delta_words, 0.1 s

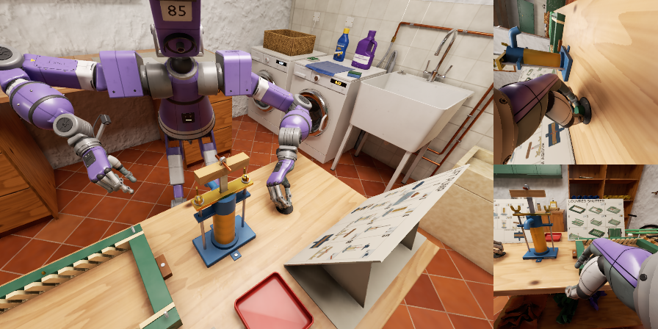R -315 465 461, 61 80 3, 28 -18 -94, 28, tips 15 17 124, 15 77 125, 7 43 74, -10 41 66. L 155 550 485, 40 74 -54, 81 0 59, 13, tips 15 -33 125, 21 -64 126, 3 -58 125, -12 -55 122. Base. Camera 572, 3 63 78, 100 -5 0

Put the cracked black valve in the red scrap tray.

R right 0 close 1t500499500i500500500m500500500r500500500 L up 5 near 1 tipaway 0 close 13t502484495i499512497m500503499r500500500 B500500500
